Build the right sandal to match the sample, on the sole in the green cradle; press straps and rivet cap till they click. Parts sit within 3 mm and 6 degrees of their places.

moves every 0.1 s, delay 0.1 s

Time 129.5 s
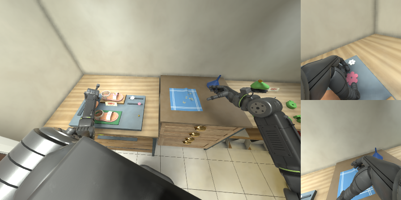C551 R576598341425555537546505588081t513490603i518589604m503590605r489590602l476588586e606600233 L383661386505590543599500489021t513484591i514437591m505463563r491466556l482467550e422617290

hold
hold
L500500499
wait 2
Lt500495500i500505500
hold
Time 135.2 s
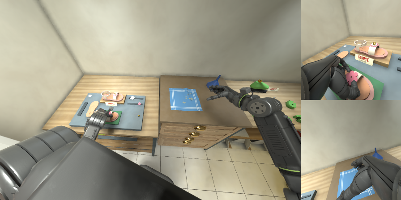C551 R576598342425554537546505588081t513490603i518589604m503590605r489590602l476588586e606600234 L427650341526589539582501443016t515481591i514442591m505463554r492465548l482466544e420620237

Lt499497499i501505499
L499500499m500500499
Lm500500501r500500501l500501501
Li500505498
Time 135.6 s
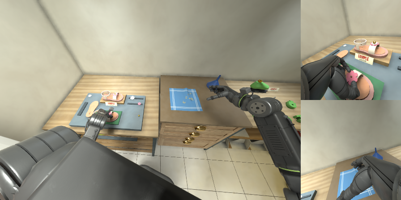C551 R576598342425554537546505588081t513490603i518589604m503590605r489590602l476588586e606600234 L427650341526589539582501443016t514481591i515442592m506463553r491464548l482465543e420620236

hold
Li500504498
Lt500499500i501501500
Lt500501500i501499500r500500499
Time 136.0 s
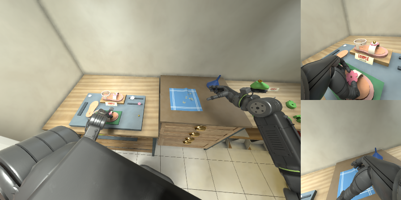C551 R576598342425554537546505588081t513490603i518589604m503590605r489590602l476588586e606600234 L427650341526589539582501443017t514481591i514442592m505462554r491464549l482466544e420620236

Lt500502500
Lt500503500i500497500
Lt499503500i499496500m500501502r500500501l500500501
Lt499501500m500501504r500500503l500501503
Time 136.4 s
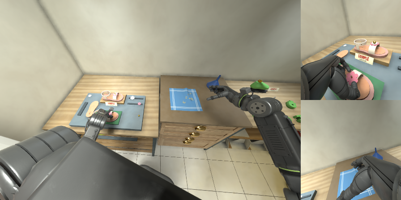C551 R576598342425555537546505588081t513490603i518589604m503590605r489590602l476588586e606600234 L427650341526589539582501443020t514483591i515440592m505462555r491464548l482466544e420620236

Lm500501506r500502505
Lm500500505r500501503l500500503
Lm500500504
Li500500499r500500502l501500501
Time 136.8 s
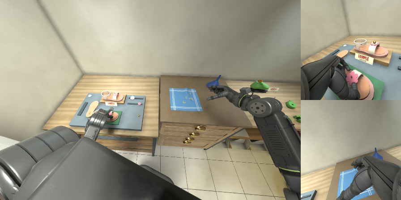C551 R576598342425554537546505588081t513490603i518589604m503590605r489590602l476588586e606600234 L427650341526589539582501443021t513484591i514437592m505464561r491465552l481466548e420620236

Ll501500501
L500499499
L500496499r500500501l500500501
L500492499r500500501
L500489499
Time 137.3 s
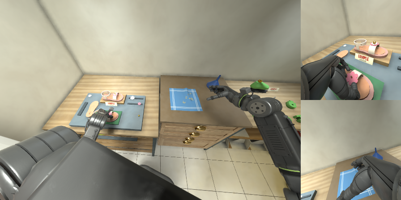C551 R576598342425554537546505588081t513490603i518589604m503590605r489590602l476588586e606600234 L427649341526589539582501443021t513484591i514437591m505464562r491466554l482467549e420620236

L500488499r500501501
hold
hold
hold
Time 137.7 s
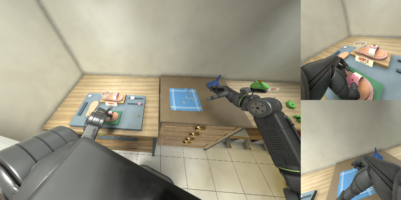C551 R576598342425554537546505588081t513490603i518589604m503590605r489590602l476588586e606600234 L427647341526589539582501443021t513484591i514437591m505464562r492466555l482467549e419620237

L499499500
hold
L499498499t501498499i500502500l501501501
L500493499t500497499l501501500
L498487500500499500500t500498499l500500501e495499505
L489482508500496500500t500497500i500502500l500500499e492501515
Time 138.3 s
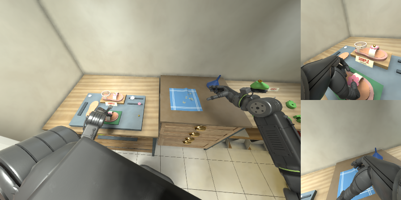C551 R576598342425554537546505588081t513490603i518589604m503590605r489590602l476588586e606600234 L427645341526589539582501443018t514482590i514439591m505464562r492467556l482467550e419620237

L478482518500494500500t500500501i500500501l500500501e490502525
L466489528500493500500t500501500e489502532
L458499535500493500500t500501500i500499500e488500535
L453506538500492500500e488499537
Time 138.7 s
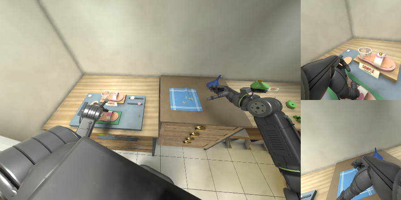C551 R576598342425554537547505588081t513490603i518589604m503590605r489590602l476588586e606600234 L418641349523589540586501449018t514482590i514439592m505464562r492467556l482467551e415620247

L452509538500492500500e489498538
L452509538499492500500l500500499e490496539
L452509538499492501500e491494540
L452509539500492501500e492493541
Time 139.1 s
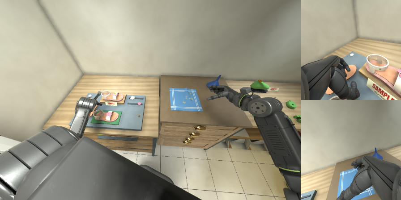C551 R576598342425555537547505588081t513490603i518589604m503590605r489590602l476588586e606600234 L401644363520589541590499457018t514482590i514439591m505464562r492467556l482467550e411619260

L452510539500492501500e493491542
L453510538500492501500
L453509538500493501500
L453509538500493501500
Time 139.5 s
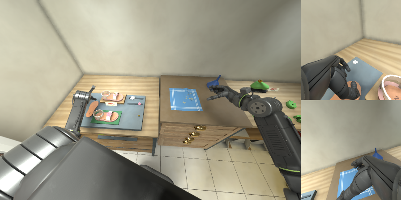C551 R576598342425555537547505588081t513490603i518589604m503590605r489590602l476588586e606600234 L385648377516589542594500465018t514482590i514439591m505464562r492467555l482467550e409616274

L454510537500493501500
L462514530500493501500
L473517521500494501500
L485515511500495501500
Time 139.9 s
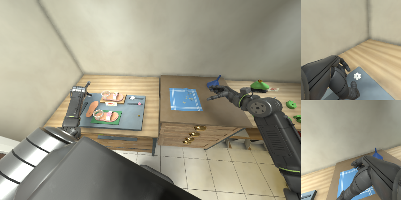C551 R576598341425555537547505588081t513490603i518589604m503590605r489590602l476588586e606600233 L371652388513590543596499473018t514482590i514439591m505464562r492467555l482467550e409610289

L494510504
L499505500
hold
hold
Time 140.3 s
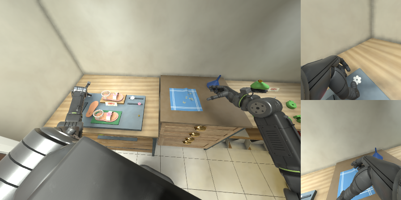C551 R576598341425555537547505588081t513490603i518589604m503590605r489590602l476588586e606600234 L370655389511590543597500475018t514482590i514439591m505464562r492467555l482467550e411609292

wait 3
L501499498
L501498498
hold
hold
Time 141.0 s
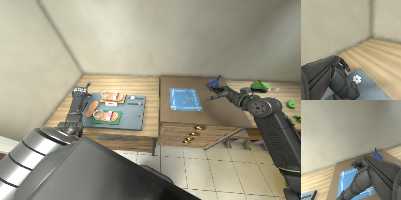C551 R576598341425555537546505588081t513490603i518589604m503590605r489590602l476588586e606600234 L370655389511590543597500475018t514482590i514439591m505464562r492467555l482467550e411609292

hold
L501502502t500498500i500503500
L501505505500501500500i500502500
L502509508t501495499i501505499m500500498r500499498l501500499
L502511508t500499500i500501500m499500500r500499500l501500500
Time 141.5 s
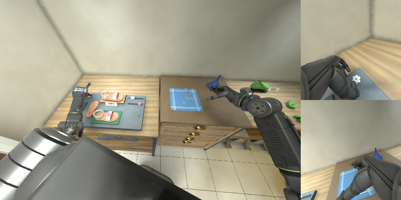C551 R576598341425555537547505588081t513490603i518589604m503590605r489590602l476588586e606600234 L370657391511590543597500475015t514480590i514441591m505464562r492467555l482467550e412608294

L502511505t500497499i500504499m500500499r500500499l500500499
L501510501t500501501i499499501m500500501r500500501l500500501
L500506499
L500503499i500498501
